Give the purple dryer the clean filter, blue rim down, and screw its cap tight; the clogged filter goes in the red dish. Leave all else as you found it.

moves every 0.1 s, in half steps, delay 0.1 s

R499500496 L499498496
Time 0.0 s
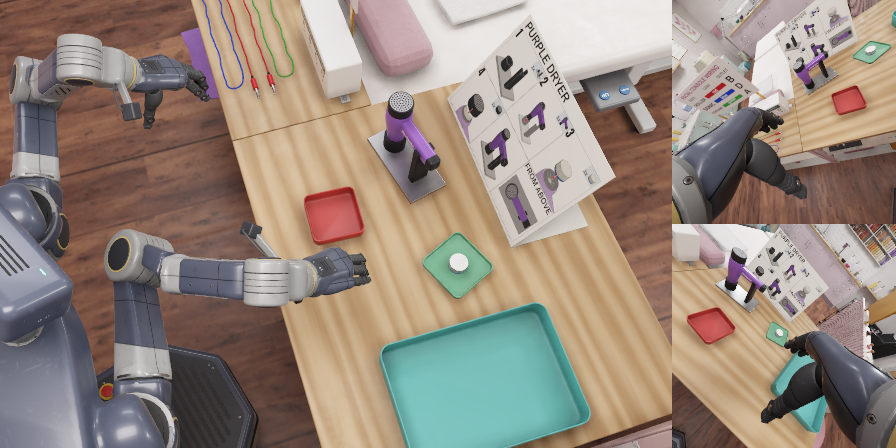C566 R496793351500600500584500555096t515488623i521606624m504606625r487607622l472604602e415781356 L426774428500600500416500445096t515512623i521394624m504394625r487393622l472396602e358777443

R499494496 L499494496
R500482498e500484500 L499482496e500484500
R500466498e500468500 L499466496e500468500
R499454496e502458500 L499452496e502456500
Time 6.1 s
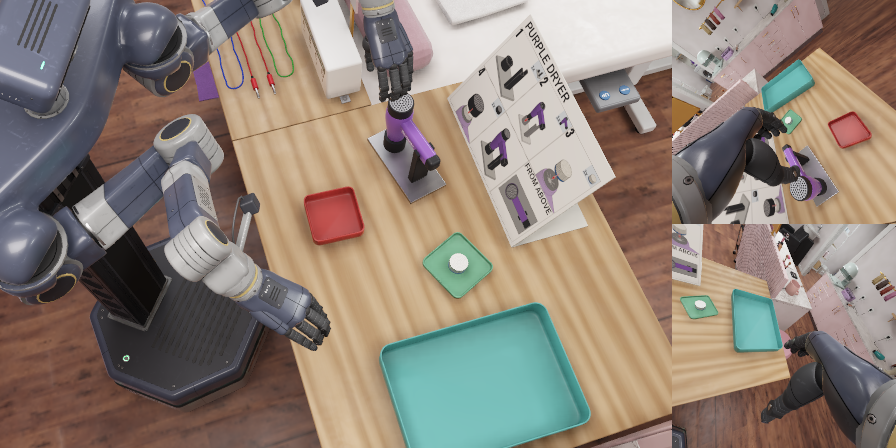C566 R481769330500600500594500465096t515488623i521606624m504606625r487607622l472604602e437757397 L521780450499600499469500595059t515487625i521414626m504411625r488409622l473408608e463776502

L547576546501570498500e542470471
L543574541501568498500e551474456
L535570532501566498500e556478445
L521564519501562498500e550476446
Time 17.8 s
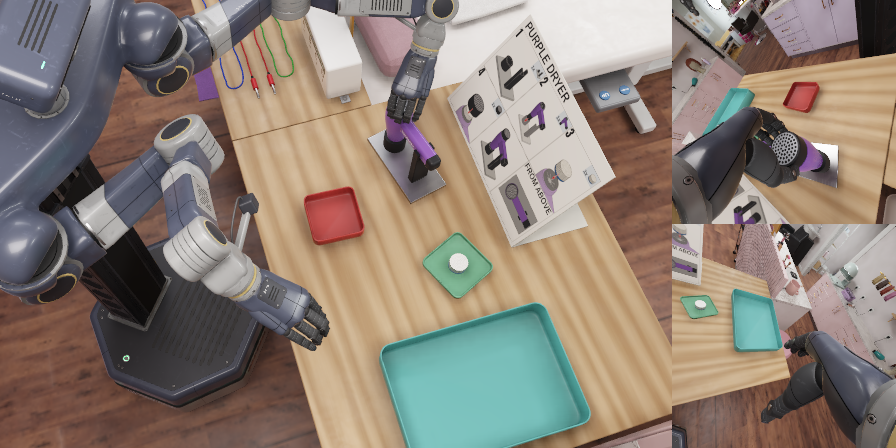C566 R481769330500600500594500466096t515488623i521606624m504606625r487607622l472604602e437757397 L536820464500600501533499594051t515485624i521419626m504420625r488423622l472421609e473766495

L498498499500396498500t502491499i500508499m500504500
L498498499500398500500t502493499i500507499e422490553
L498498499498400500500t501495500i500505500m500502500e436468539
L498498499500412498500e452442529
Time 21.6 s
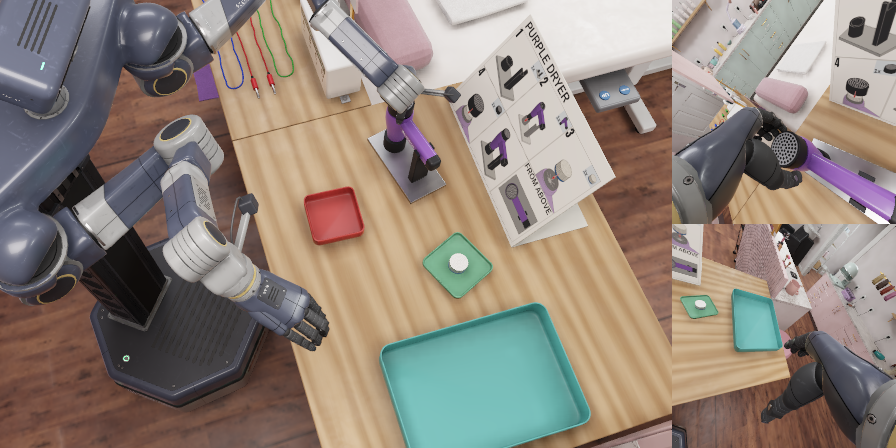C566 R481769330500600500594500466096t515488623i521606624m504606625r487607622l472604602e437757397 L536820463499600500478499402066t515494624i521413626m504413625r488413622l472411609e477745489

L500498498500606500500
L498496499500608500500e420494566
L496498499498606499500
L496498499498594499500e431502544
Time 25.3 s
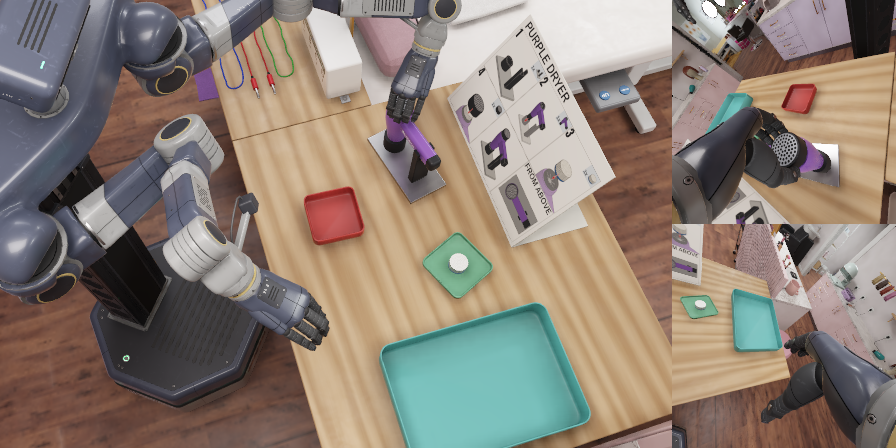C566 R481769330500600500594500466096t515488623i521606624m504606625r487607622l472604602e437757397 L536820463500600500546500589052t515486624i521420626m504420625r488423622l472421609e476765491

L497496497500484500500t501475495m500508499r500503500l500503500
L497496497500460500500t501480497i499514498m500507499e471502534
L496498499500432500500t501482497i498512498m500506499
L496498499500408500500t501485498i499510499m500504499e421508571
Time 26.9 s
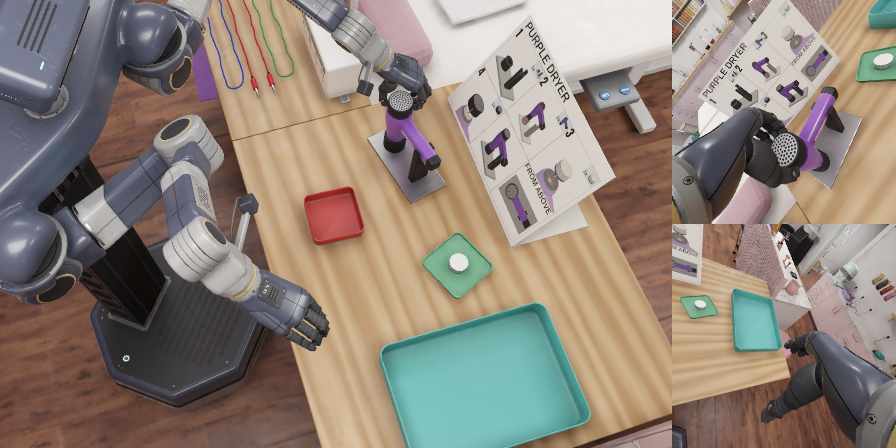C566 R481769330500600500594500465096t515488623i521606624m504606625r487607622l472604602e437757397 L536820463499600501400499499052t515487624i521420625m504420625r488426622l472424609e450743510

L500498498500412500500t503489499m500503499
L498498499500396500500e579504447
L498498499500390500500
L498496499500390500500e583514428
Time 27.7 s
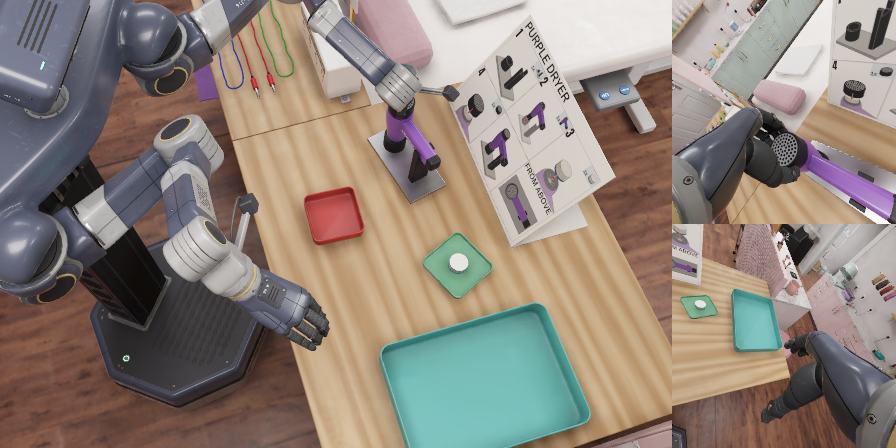C566 R481769330500600500594500466096t515488623i521606624m504606625r487607622l472604602e437757397 L536819464501600499496499400052t515487625i521420625m504420625r488426622l472424609e477751490

L495498497500416502500e535480433
L497496497500440502500e524486449
L498492499500468500500
L498488499
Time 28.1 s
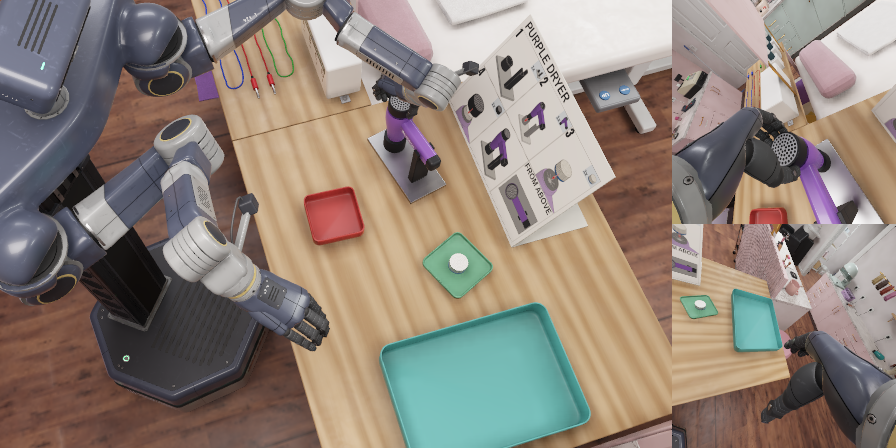C566 R481769330500600500594500466096t515488623i521606624m504606625r487607622l472604602e437757397 L536819463500600500550500414052t516487625i521420625m504420625r488426622l472424609e485748477

L496486499
L496488499
L498492499
hold
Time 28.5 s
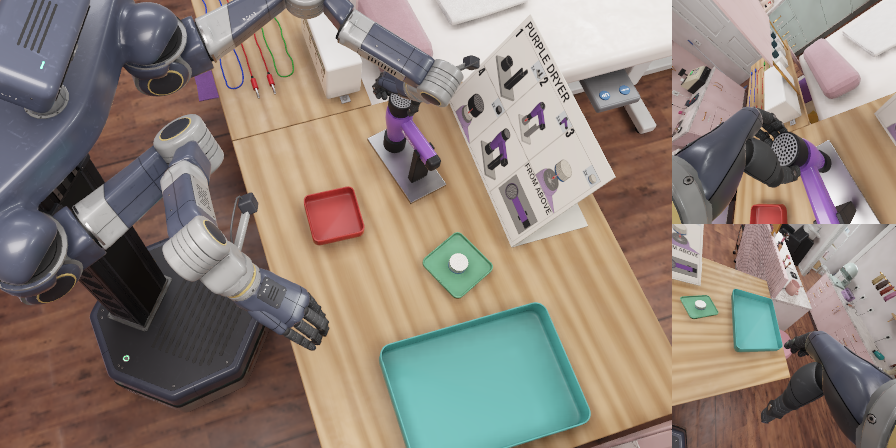C566 R480769330500600500594500466096t515488623i521606624m504606625r487607622l472604602e437757397 L536817463500600500552500414052t516487625i521420625m504420625r488426622l472424609e485747476

hold
L496498499
hold
hold
Le502510500
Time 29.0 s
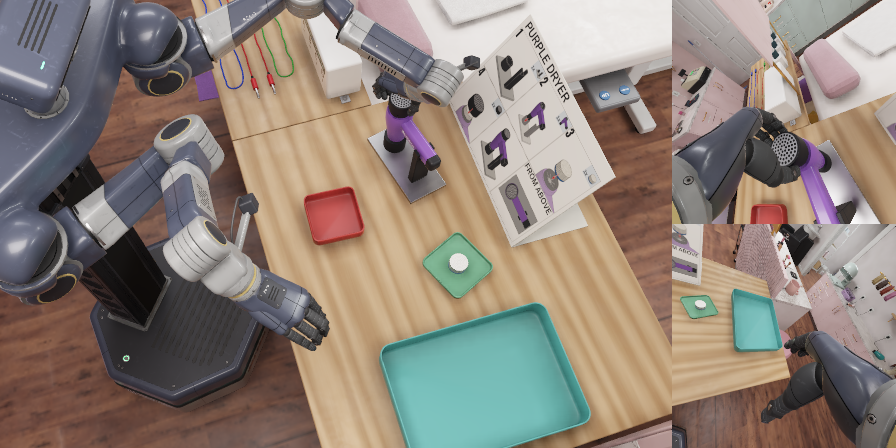C566 R481769330500600500594500466096t515488623i521606624m504606625r487607622l472604602e437757397 L536817463500600500551500414052t516487625i521420625m504420625r488426622l472424609e485747476

Le503524503
L498498499e500524506
L496486499e502512501
L496472499500502500500
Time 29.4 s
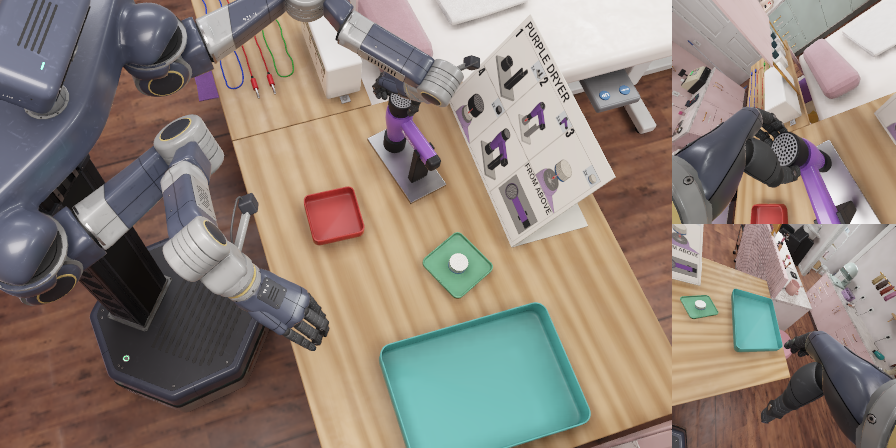C566 R481769330500600500594500466096t515488623i521606624m504606625r487607622l472604602e437757397 L536817463500600500551500414052t516487625i521420625m504420625r488426622l472424609e485750477

L483466496500520500500
L467470490500542500500
L456484488500558500500
L451498487500564500500e467496550
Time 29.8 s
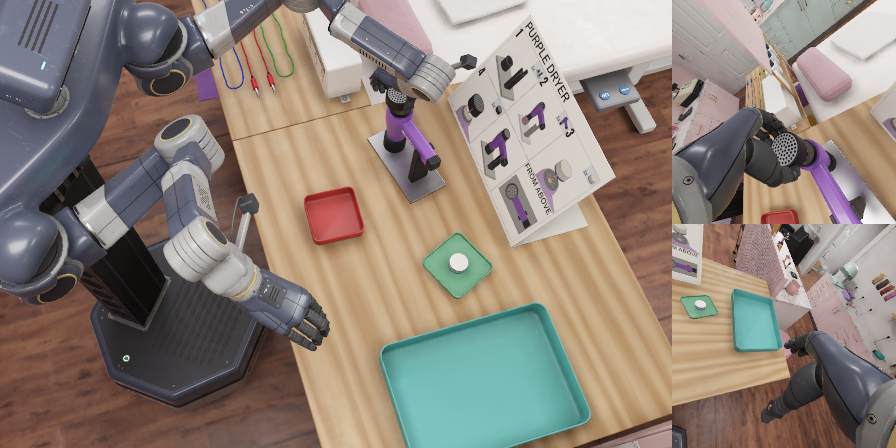C566 R481769330500600500594500466096t515488623i521606624m504606625r487607622l472604602e437757397 L533811462500600500537500407052t516487625i521420625m504420625r488426622l472424609e482746482

L449510486500566500500e466512552
L451522486500566500500
L451538487500566500500
L451554487500566502500
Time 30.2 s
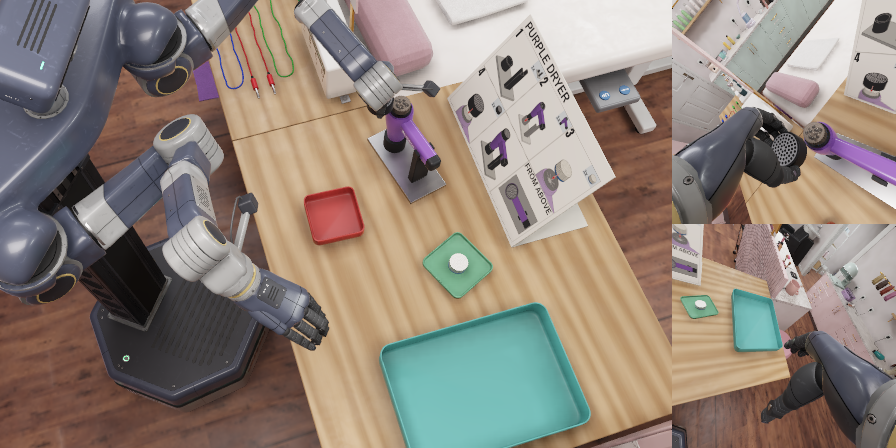C566 R480769330500600500594500466096t515488623i521606624m504606625r487607622l472604602e437757397 L523813460500600500488500401052t516487625i521420625m504420625r488426622l472424609e474746493

L451568487500566502500
L451580487498564500500
L453588487498560500500
L458590488500556500500
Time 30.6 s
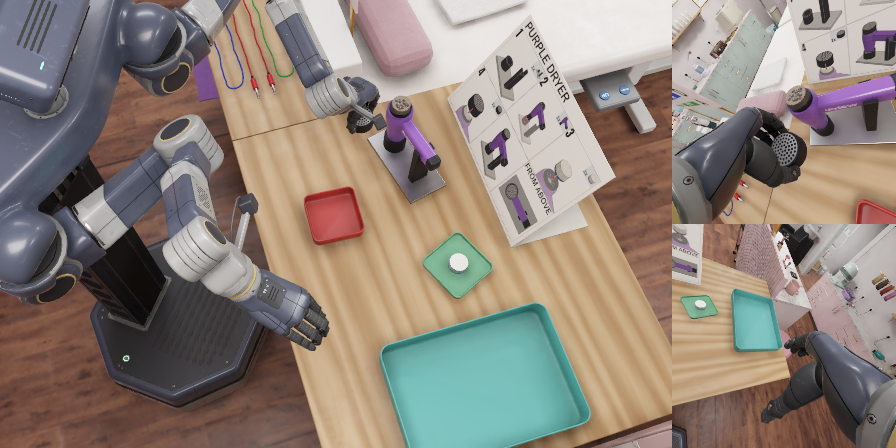C566 R481769330500600500594500466096t515488623i521606624m504606625r487607622l472604602e437757397 L513828457499600500441500419052t516487625i521420625m504420625r488426622l472424609e465751502

L460590487500552500500e478536520
L462588489500550498500e480534517
L469578491500538498500t500488498i500509499
L478566495500524500500
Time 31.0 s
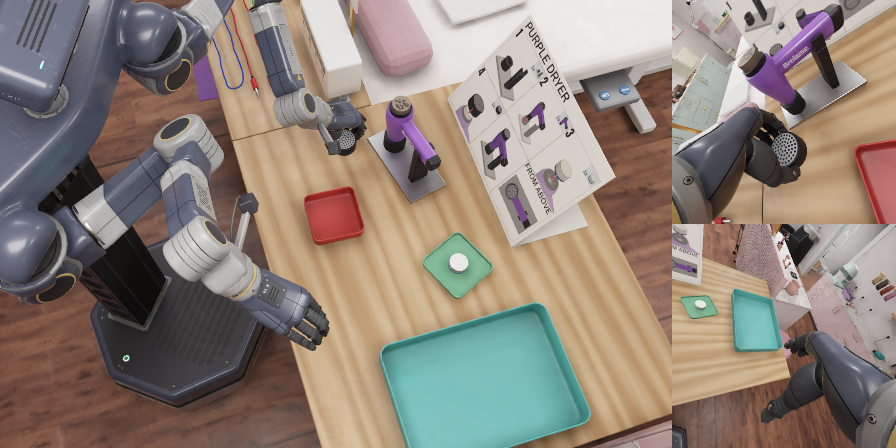C566 R481769330500600500594500466096t515488623i521606624m504606625r487607622l472604602e437757397 L504848455499600500413500450052t516487625i521420625m504420625r488426622l472424609e460759507

L489550499500512500500e501526498
L496536499
L498518500
L498506499
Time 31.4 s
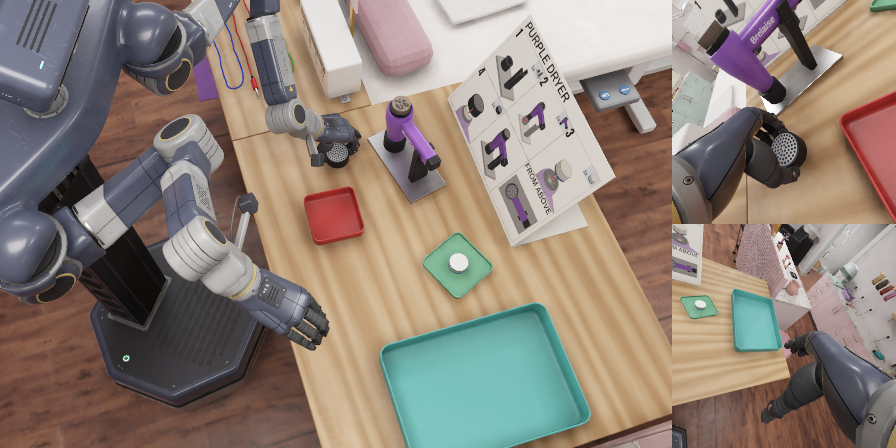C566 R481768330500600500594500465096t515488623i521606624m504606625r487607622l472604602e437757397 L502860454499600500408499461052t515487624i521420625m504420625r488426622l472424609e460766507

hold
hold
hold
hold
Lt500492500i500505500m500502500e495506503
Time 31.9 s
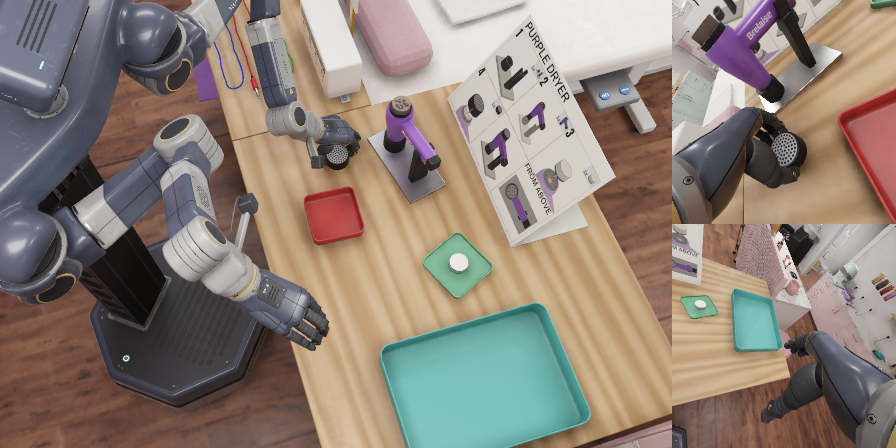C566 R481769330500600500594500466096t515488623i521606624m504606625r487607622l472604602e437757397 L502861454499600500408499460052t515487624i521420625m504420625r488426622l472424609e460767506

Lt500499500i500501500m500501500e487514507
Lt500501500i500499500m500499500r500499500l500499500
Lt500502500i500498500m500497500r500497500l500497500e489514505
Lt500503500i500496500m500496500r500495500l500495500
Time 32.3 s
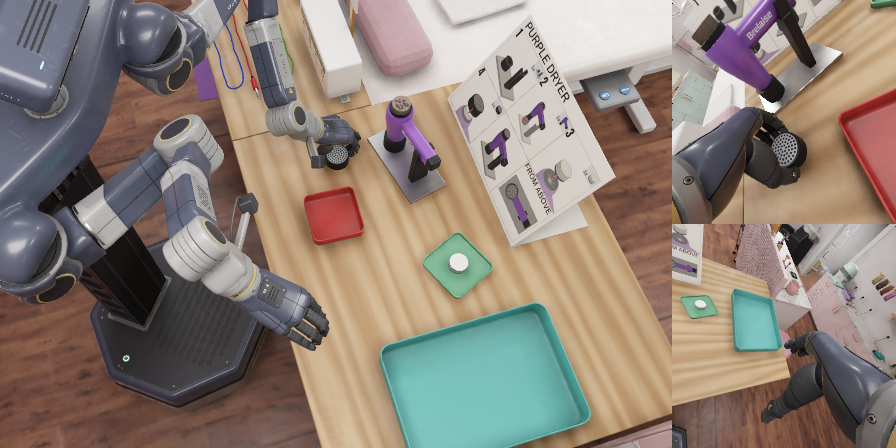C566 R481769330500600500594500466096t515488623i521606624m504606625r487607622l472604602e437757397 L502861454499600500408499460055t515489624i522419625m504419625r488426622l472424609e458769507

L498496500t500505500i500495500m500495500r500492500l501494500
L498482499t500504500m500497500r500490500l501492500
L498464499t500502500
L502438500500502500500i499500500
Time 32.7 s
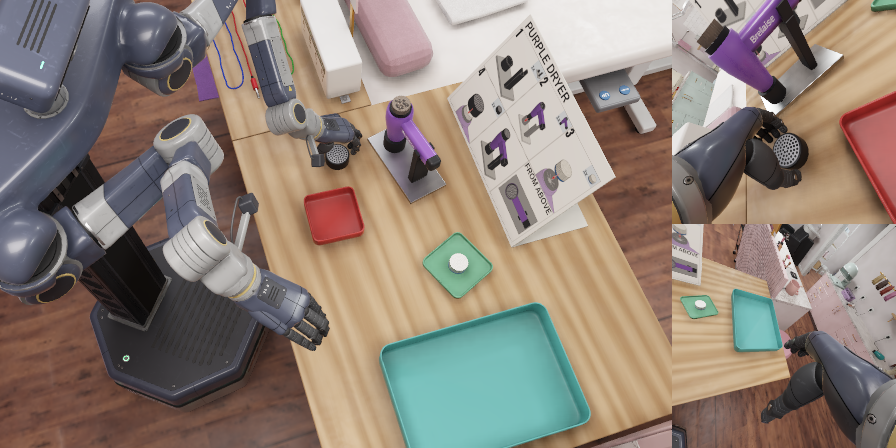C566 R481769330500600500594500466096t515488623i521606624m504606625r487607622l472604602e437757397 L502859454499600500408499460064t515493624i522414625m504414625r488415622l473415609e457769508

L507416502500504500500l500499500e492432510
L511402503500506500500l499498500e487414507
L516398504500510500500e479406505
L521398503500514500500l500499500e471406501
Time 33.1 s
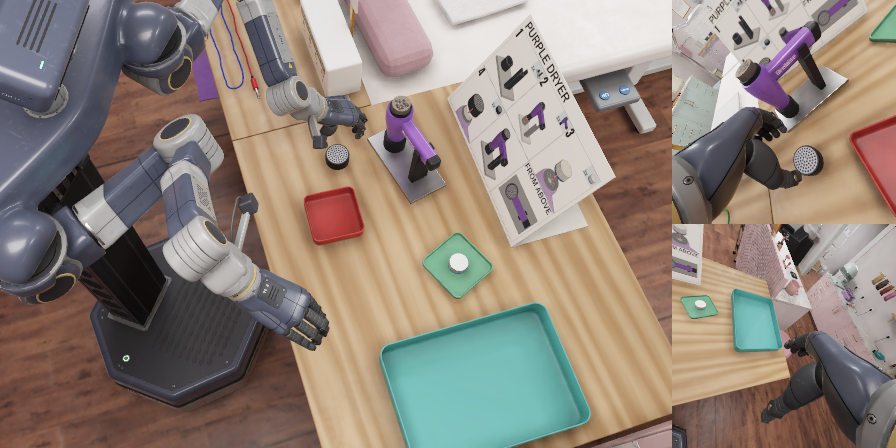C566 R481769330500600500594500466096t515488623i521606624m504606625r487607622l472604602e437757397 L504840455499600500407499464064t515493624i521414625m504414625r488413622l472412609e454756510

L526398504500514500500e460428506
L535404508500520500500e450470515
L549412513500526500500e452506522
L566432518498536500500e471522516
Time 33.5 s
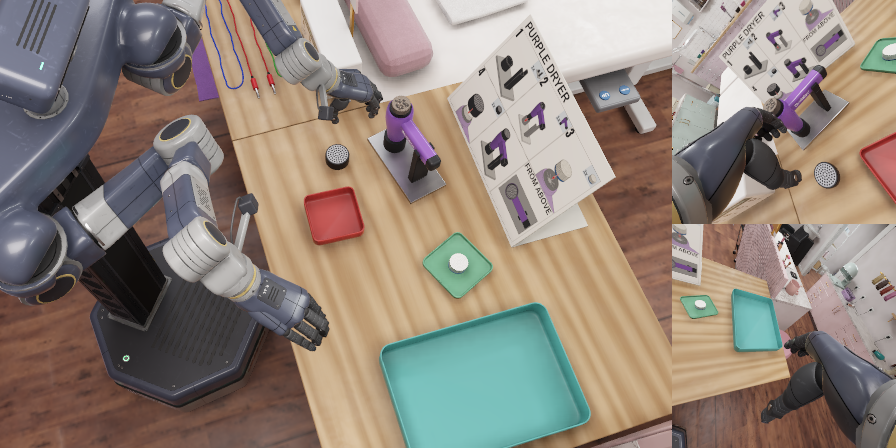C566 R480769329500600500594500466096t515488623i521606624m504606625r487607622l472604602e437757397 L511819456499600501403499477064t515493624i521414625m504414625r488413622l473411609e446741512

L582454521500544500500
L588480521500546498500
L583502518500544498500
L557526513500532498500
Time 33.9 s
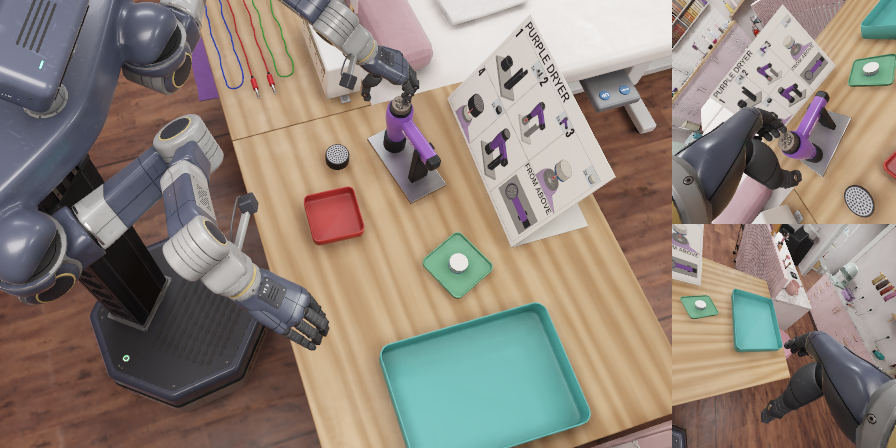C566 R481769330500600500594500466096t515488623i521606624m504606625r487607622l472604602e437757397 L530811461499600500400499508064t515493624i521414625m504414625r488413622l473411609e443744514

L529542507501518498500
L507542504e514522497
L498532500
L495518497500500500500
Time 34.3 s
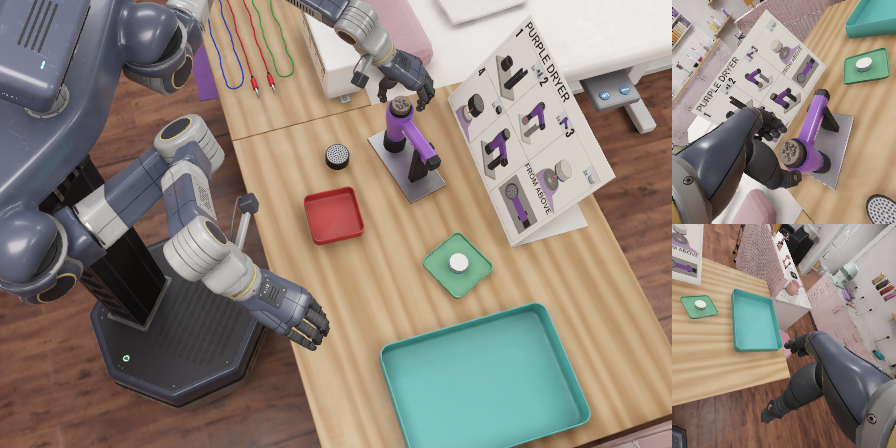C566 R481769330500600500594500466096t515488623i521606624m504606625r487607622l472604602e437757397 L536819463500600500402500520064t515493624i521414625m504414625r488413622l473411609e447752513

hold
hold
hold
Lt500495500i500504500m500504500r500504500l500504500
Lt500488500i500512500m500512500r500512500l500512500
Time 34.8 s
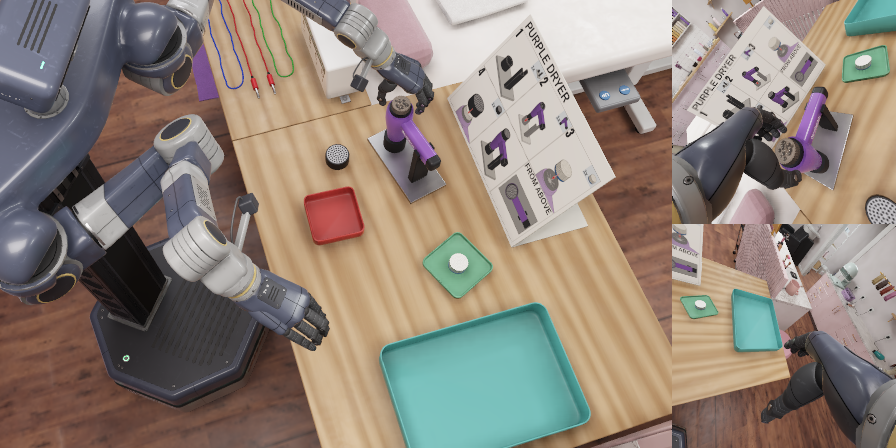C566 R481769330500600500594500466096t515488623i521606624m504606625r487607622l472604602e437757397 L536820463499600500402499520064t515493624i521414625m504414625r488413622l473411609e448753513

Lt500488500i500512500m500512500r500512500l500511500
Lt500498500i500503500m500503500r500506500l500505500
Lt501492499i500503499m500501499r500504500l500504500
Lt500499500i500504500m500503500l500502500
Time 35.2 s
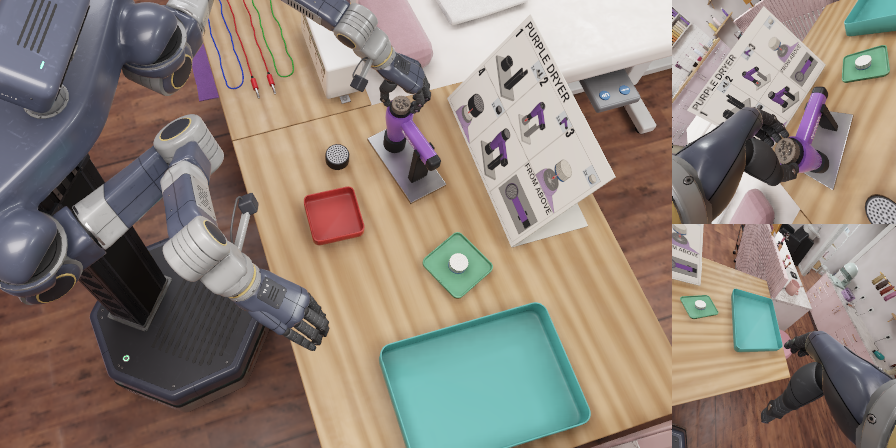C566 R481769330500600500594500466096t515488623i521606624m504606625r487607622l472604602e437757397 L536820463500600500402499520044t515483624i521424625m504424625r488425622l473423610e448753513

Lt500497500i500504500l500502500
Lt500495499m501500500r500503500l500503500
L498498499500498500500t501483496i500505498m500501499
L498494499t502478495i500509498m500503499
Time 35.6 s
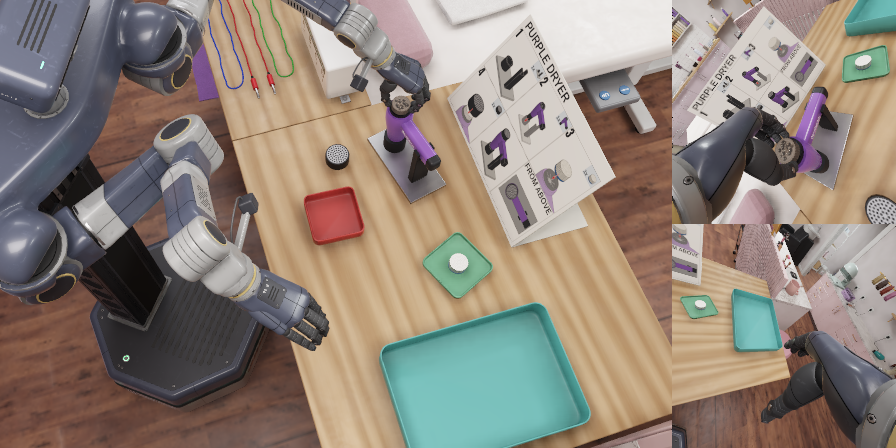C566 R481769330500600500594500466096t515488623i521606624m504606625r487607622l472604602e437757397 L536820463500600500402500520038t515480624i521427625m504427625r488428622l473426609e448753513

L498482499t502483496i500509498m500505499
L497468497i500511498m500507498r500502500l500502500
L485452483500502500500t501486497
L471450466500504500500t501488498i499510499m500506499
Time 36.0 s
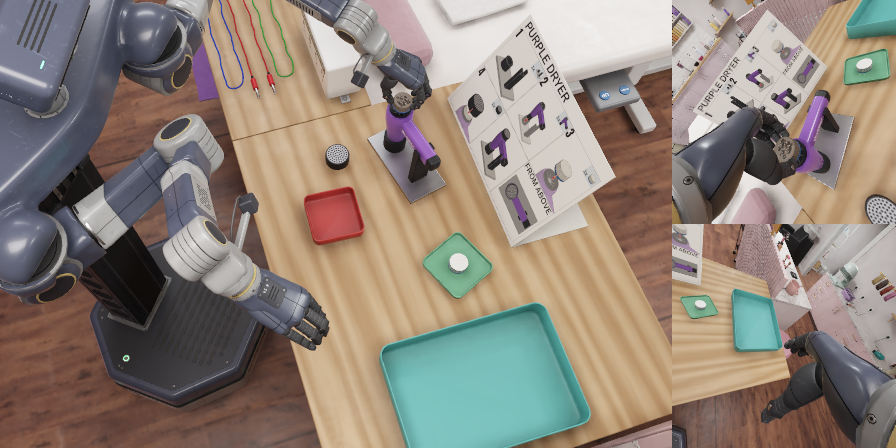C566 R481769330500600500594500466096t515488623i521606624m504606625r487607622l472604602e437757397 L536816462499600500402499520035t516476624i522427625m504426625r488431622l473429609e447751513

L455478445500506500500i499509499e501478496
L444514432500508500500t500488498i499508499e509490494
L441538428500508500500t500490498i500506499m501504499e515508494
L443550430500506500500t500492499i500505499m501502500e525524492
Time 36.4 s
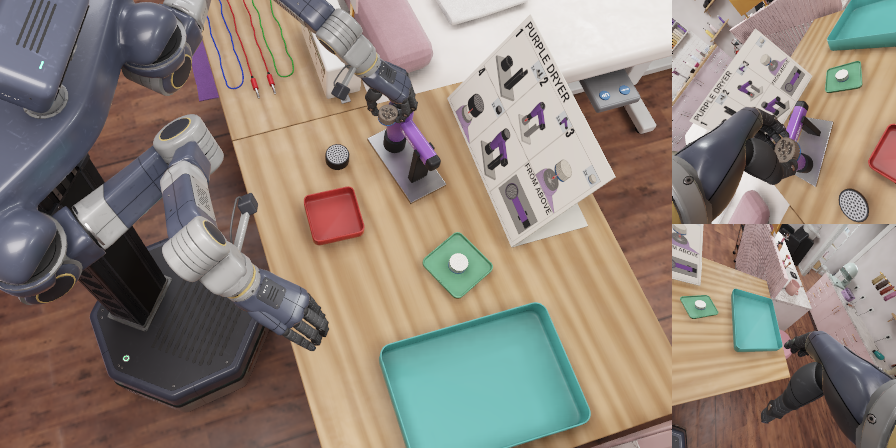C566 R480769330500600500594500465096t515488623i521606624m504606625r487607622l472604602e437757397 L526814450500600500403500524035t516478624i521427626m504427625r488432622l473429609e447747513

L446556433500506500500t500494499i500504499e527538493
L447560435500508500500t500495499e531548490
L447562435500508500500t500496499i500503499e534556487
L447560435500508500500m500502499e533562483
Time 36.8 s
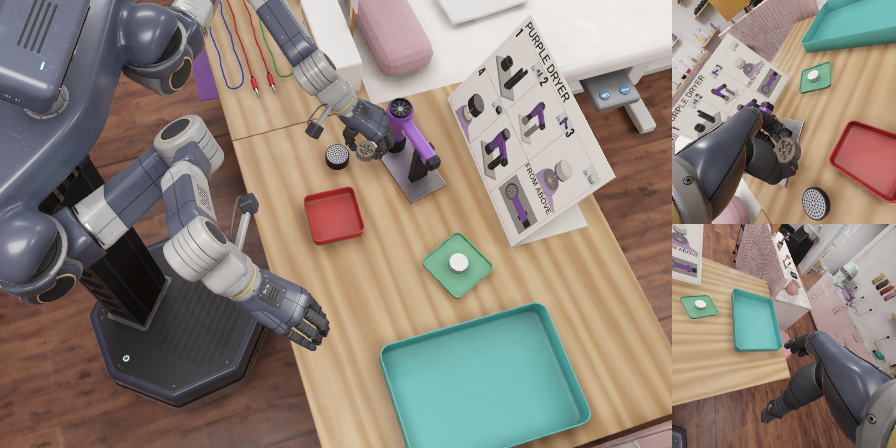C566 R481769330500600500594500465096t515488623i521606624m504606625r487607622l472604602e437757397 L515827435500600500404499530036t515478624i521427625m504426626r488432622l473429609e452754511

L447562437500506500500t501495499e533570477
L448562439500506500500t501493499i499504500m500502499e532572471
L449558438500506500500t501491498i499505499m500503499e529572468
L452556442500506500500t501490498e526568465
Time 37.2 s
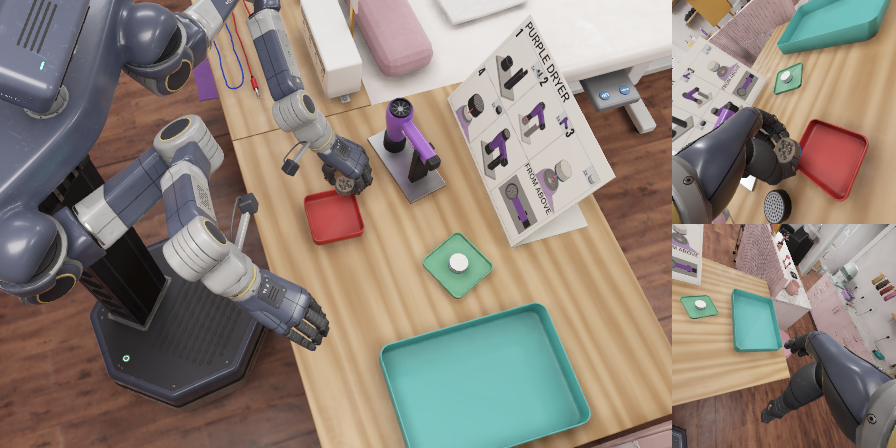C566 R481768330500600500594500466096t515488623i521606624m504606625r487607622l472604602e437757397 L504841422499600500406499534036t516478624i521427625m504427625r488432622l473429609e459769506

L465542457500506500500i500506499m500504499r500501500l500501500
L477526473
L486512487i500507499
hold
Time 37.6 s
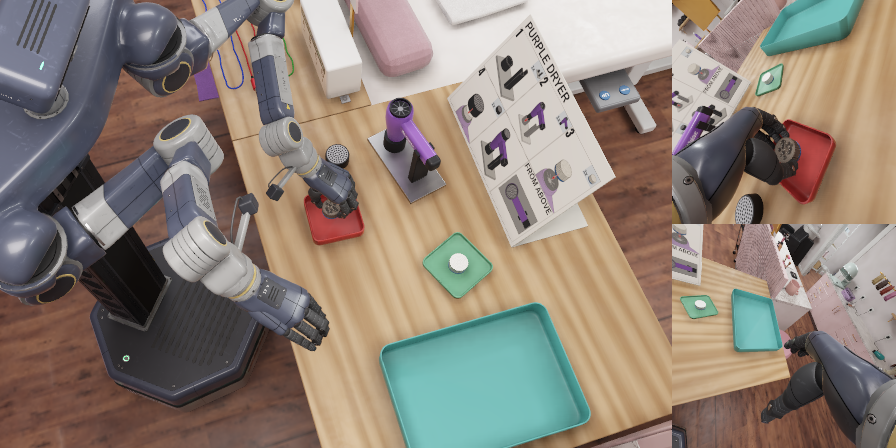C566 R481769330500600500594500466096t515488623i521606624m504606625r487607622l472604602e437757397 L497849413499600500407499537036t516478624i521427625m504427625r488432622l473430609e463781500

hold
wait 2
L498510499
L498524499t500491499i499506499
L498532500
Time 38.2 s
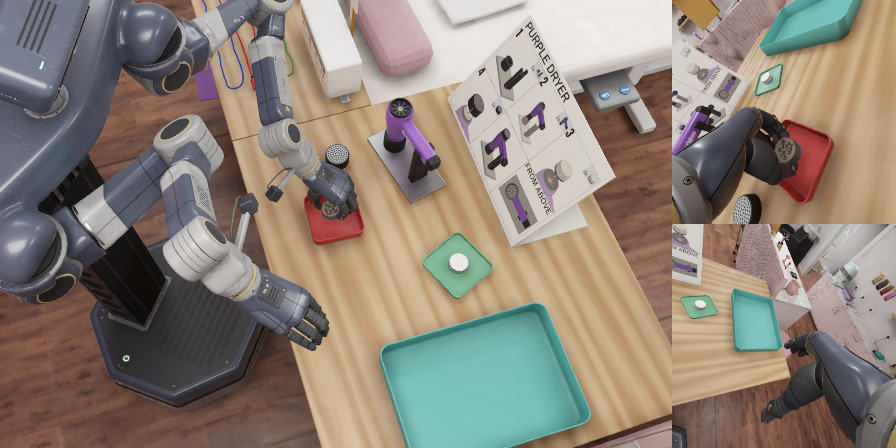C566 R481769330500600500594500466096t515488623i521606624m504606625r487607622l472604602e437757397 L497849413499600500407499537036t516478624i521427625m504427625r488432622l472430609e463782500

L498534500
L498534500t500492499i500505500m500503500
L500526498
L498514499t500493499
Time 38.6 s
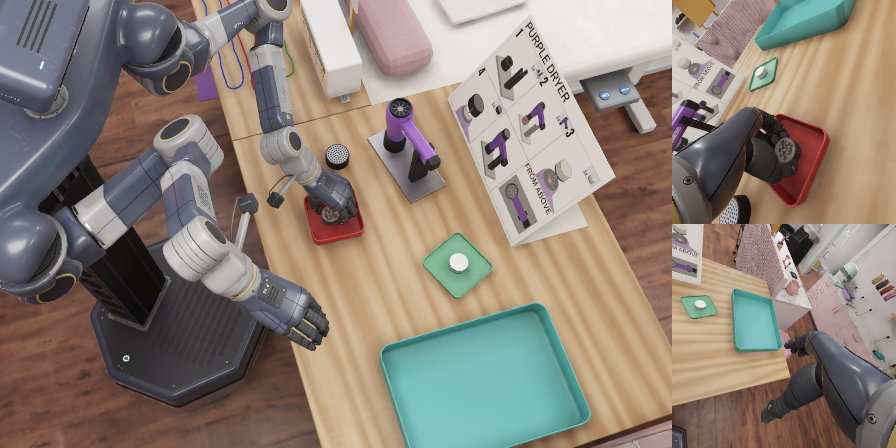C566 R481769330500600500594500466096t515488623i521606624m504606625r487607622l472604602e437757397 L497858413499600500407499537036t516478624i521427625m504427625r488433622l472430609e462787499

L498504499t500495499i500504499m500502499e505498497
Lt499497499i500503499m500501499
Li500502499
Lt500498500i500501500m500501500
